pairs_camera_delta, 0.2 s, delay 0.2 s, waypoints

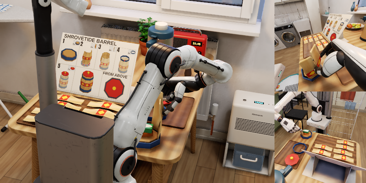R 97 69 1764, -56 83 -3, -62 -40 67, 31, tips 22 32 176, 21 104 178, 9 64 89, -14 60 80, -31 59 72. Base. Camera 1772, 4 -88 -47

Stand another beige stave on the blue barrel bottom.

position x=+0 y=+5 z=+3 rotation rx=+0.4 ry=+0.3 rz=-0.6 grip=-15 thumb thumb_x=+1 thumb_y=+13 thumb_z=-2 index index_x=+1 index_y=-14 index_z=-2 middle middle_x=+0 middle_y=+0 middle_z=+0 ring ring_x=+0 ring_y=+0 ring_z=+0 little little_x=+1 little_y=+0 little_z=+0
